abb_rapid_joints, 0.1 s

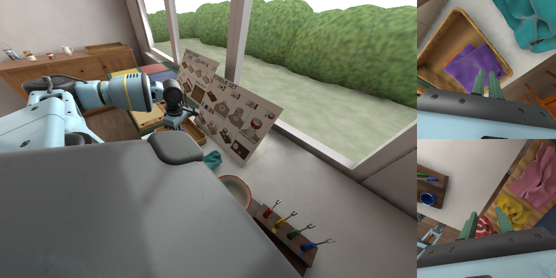R joints 131 57 -94 117 98 -92 14, 452 -266 258, 10 0 -99, 71 -70 7, 40. L joints 124 102 -110 119 84 -85 -38, 305 523 102, -5 1 -100, -82 -57 4, 10. Torso joints 429. Base. Head 54 46. Camera 149 66 550, 41 57 -72, 81 -58 0
T_ROB_R: MoveAbsJ [131.2,57.4,-93.7,117.3,97.9,-92.5,14.1], vmax, fine, tool0;
T_ROB_R: g_MoveTo 40.5;
T_ROB_L: MoveAbsJ [124.5,102.3,-110.1,118.7,83.7,-85.0,-38.4], vmax, fine, tool0;
T_ROB_L: g_MoveTo 10.2;
Set_torso [428.9];
Set_base [0.0,0.0,0.0];
Set_head [54.4,45.8];

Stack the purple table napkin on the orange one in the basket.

T_ROB_L: MoveAbsJ [123.1,102.3,-110.5,119.3,83.0,-82.5,-46.2], vmax, fine, tool0;
Set_base [-0.1,0.1,0.0];
